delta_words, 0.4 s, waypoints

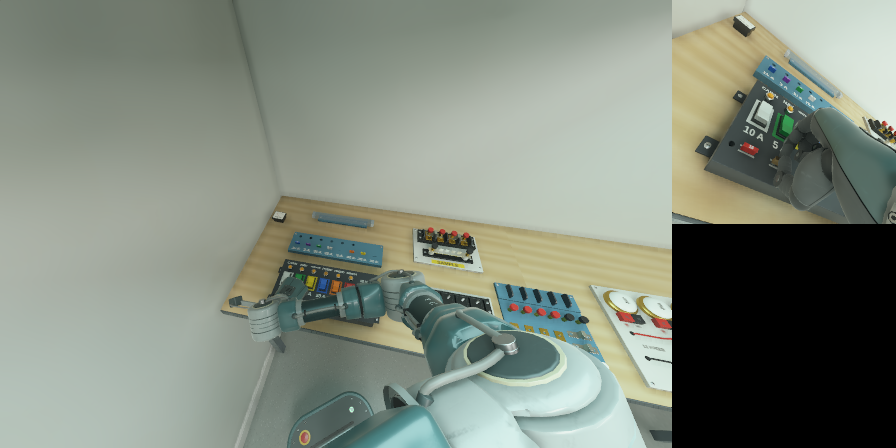R -141 705 301, 2 99 13, 28 -13 95, 0, tips 17 41 105, 20 51 107, 7 43 72, -9 40 64, -21 39 58. Base. Camera 751, 0 75 66, 100 0 0

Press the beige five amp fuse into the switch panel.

R right 1 down 14 near 2 tipaway 0t502511495i502489494m500500495r500500495l501501497 B500500500
